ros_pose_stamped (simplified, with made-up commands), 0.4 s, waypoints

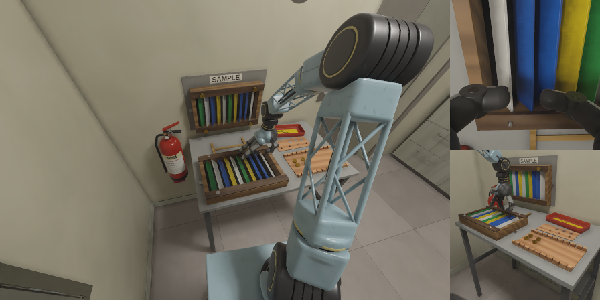R 647 -117 121, -1 1 -100, -4 100 1, 31, tips 0 -28 158, 30 124 157, 0 26 160, -30 122 159. Base. Camera 21 191 796, 71 -10 -70, -15 -99 0
pose: {position: {x: 0.6467, y: -0.1173, z: 0.1213}, orientation: {x: 0.020, y: -1.000, z: -0.004, w: 0.003}}
gripper: {position: 0.0308}
thumb: {thumb_x: 0.0000, thumb_y: -0.0280, thumb_z: 0.1580}
index: {index_x: 0.0303, index_y: 0.1243, index_z: 0.1571}
middle: {middle_x: 0.0000, middle_y: 0.0260, middle_z: 0.1603}
ring: {ring_x: -0.0303, ring_y: 0.1223, ring_z: 0.1592}
base: {forward: 0.0000, left: 0.0000, turn_left: 0.000}

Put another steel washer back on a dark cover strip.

pose: {position: {x: 0.7309, y: -0.2460, z: 0.1212}, orientation: {x: 0.004, y: -1.000, z: 0.000, w: -0.003}}
gripper: {position: 0.0306}
thumb: {thumb_x: 0.0000, thumb_y: -0.0284, thumb_z: 0.1579}
index: {index_x: 0.0303, index_y: 0.1242, index_z: 0.1572}
middle: {middle_x: 0.0000, middle_y: 0.0259, middle_z: 0.1603}
ring: {ring_x: -0.0303, ring_y: 0.1254, ring_z: 0.1569}
